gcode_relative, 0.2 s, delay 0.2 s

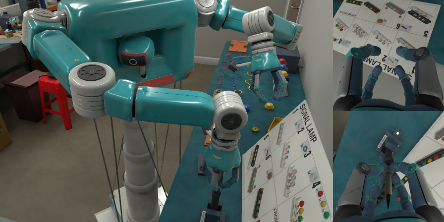R 522 -9 966, -1 0 -100, 84 54 -1, 11, tips 0 -13 122, 13 0 122, 0 12 122, -12 0 122. L 438 234 1099, 47 -6 -88, -88 -15 -46, 40, tips 0 27 123, 26 0 123, 0 -26 123, -26 0 123. Base. Camera 871 -360 1489, -73 42 -54, 51 86 -1

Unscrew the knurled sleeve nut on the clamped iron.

T1 G91 G1 X0.1 Y0.4 Z-0.1 A0.0 B0.0 C-3.8 S16.7
T1 M100 (thumb) 0.0 -4.6 1.2
T1 M100 (index) 5.8 0.0 1.8
T1 M100 (middle) 0.0 5.8 1.8
T1 M100 (ring) -5.7 0.0 1.8
T2 G91 G1 X0.0 Y0.0 Z0.0 A0.0 B0.0 C0.0 S40.0
